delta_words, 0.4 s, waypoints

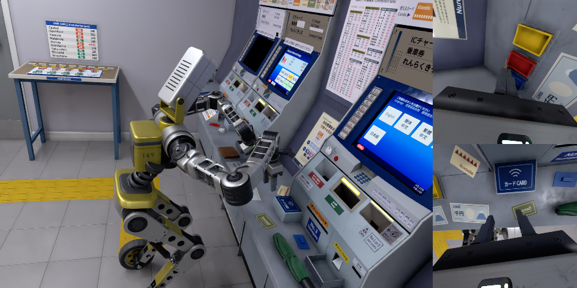R 288 646 988, 19 98 8, 36 0 -93, 47. L 299 692 1310, 55 78 30, -77 61 -17, 0. Base. Camera 778, 5 44 89, 99 -11 0

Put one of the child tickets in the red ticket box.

R right 0 L right 1 down 1 away 1 tipaway 0 open 1 B500500500
